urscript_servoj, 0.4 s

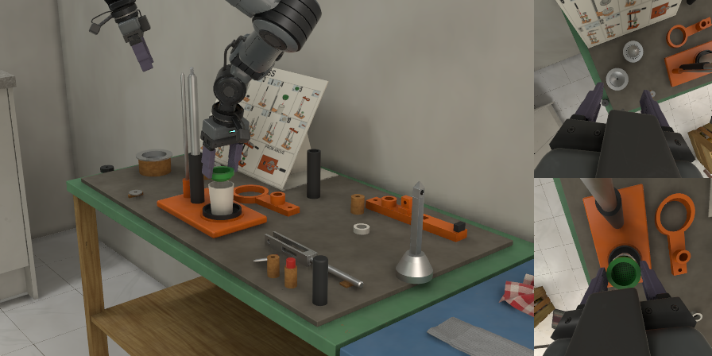R joints 49 35 -94 100 -51 -28 49, 334 -81 914, 0 26 -97, 100 0 0, 59. L joints 3 68 -17 124 -70 -27 89, 384 327 1087, 30 -17 -94, -50 -86 0, 68. Torso joints 643. Base. Camera -576 -1463 1467, 57 75 -33, 80 -61 -1
servoj([0.8465, 0.6191, -1.6332, 1.7379, -0.8857, -0.4911, 0.8556]) # right
rq_move(95) # right
servoj([0.0578, 1.1830, -0.2912, 2.1701, -1.2283, -0.4707, 1.5483]) # left
rq_move(72) # left
set_torso([0.643])
set_base([0.000, 0.000, 0.0000])

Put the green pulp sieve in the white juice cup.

servoj([0.8377, 0.6137, -1.6368, 1.7206, -0.8707, -0.4899, 0.8396]) # right
rq_move(122) # right
servoj([0.0558, 1.1839, -0.2894, 2.1703, -1.2269, -0.4692, 1.5469]) # left
